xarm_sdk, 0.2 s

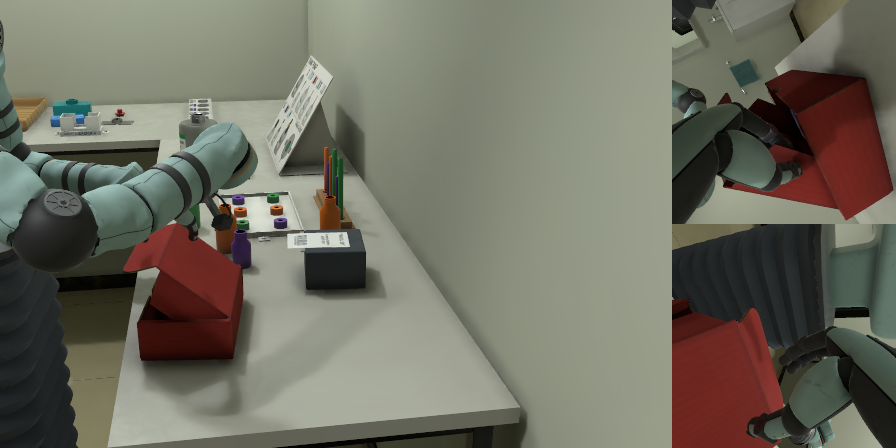R 367 -27 956, 1 57 -82, -100 8 4, 60, tips 12 3 104, 17 75 106, 4 75 106. L 380 104 868, 84 -35 -41, 38 92 0, 0, tips 12 -34 104, 17 -45 105, 3 -45 105. Base. Camera 496 -1180 1383, 11 93 -34, 99 -11 0
right.set_servo_cartesian([366.9, -27.1, 956.1, 177.4, 34.5, -95.9])
right.set_gripper_position(631)
right.move_thumb(12.4, 2.7, 104.2)
right.move_index(17.4, 75.3, 105.5)
right.move_middle(3.5, 75.1, 105.6)
left.set_servo_cartesian([379.6, 103.7, 868.4, -179.9, 65.7, 157.5])
left.set_gripper_position(0)
left.move_thumb(12.2, -33.8, 103.6)
left.move_index(17.3, -45.3, 105.0)
left.move_middle(3.4, -44.8, 104.8)
base.move(0.0, 0.0, 0.0)

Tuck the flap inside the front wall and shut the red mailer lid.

right.set_servo_cartesian([364.6, 4.0, 948.5, 177.6, 30.8, -89.3])
right.set_gripper_position(632)
right.move_thumb(12.8, 2.3, 104.1)
right.move_index(17.3, 75.5, 105.5)
right.move_middle(3.6, 75.3, 105.6)
left.set_servo_cartesian([379.7, 104.6, 867.6, -179.9, 65.7, 157.4])
left.move_thumb(16.2, -41.7, 101.6)
left.move_index(17.1, -37.3, 101.4)
left.move_middle(3.7, -42.5, 103.4)
base.move(0.2, 0.2, 0.0)
